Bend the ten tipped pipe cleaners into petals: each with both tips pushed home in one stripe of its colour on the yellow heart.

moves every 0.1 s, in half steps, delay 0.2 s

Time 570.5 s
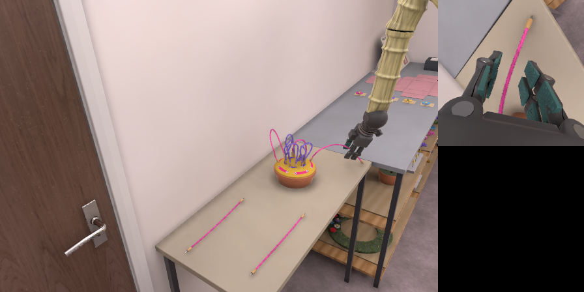C528 R631691572485588544483542411040e656521536

hold
hold
hold
hold
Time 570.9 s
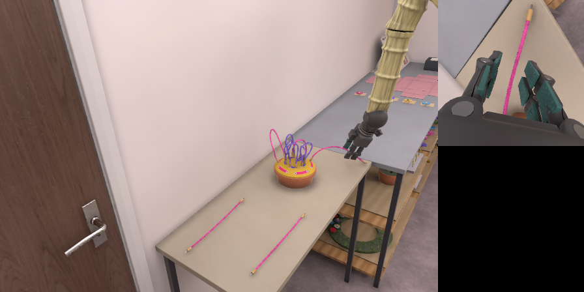C528 R631691572485588544483542411040e656521536

hold
hold
hold
hold
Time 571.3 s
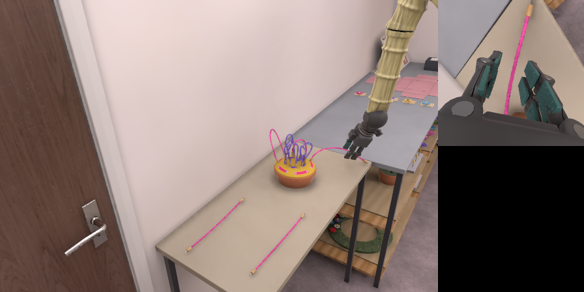C528 R631691572485588544483542411040e656521536

hold
hold
hold
hold
